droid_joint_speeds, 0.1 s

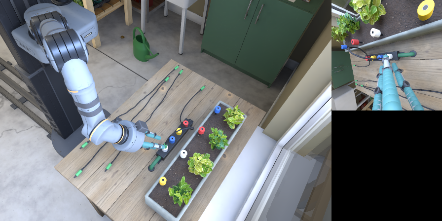R joints 24 -1 58 101 61 49 -131, 650 -47 105, 33 56 -76, 55 -77 -33, 32. Torso joints 838. Base. Camera 907 -414 973, -31 48 -82, 80 60 5

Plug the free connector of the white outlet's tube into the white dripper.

[0.05, 0.11, -0.53, 0.44, -0.14, 0.06, 1.03, 0.75, -0.001, 0.000, 0.000, 0.00]
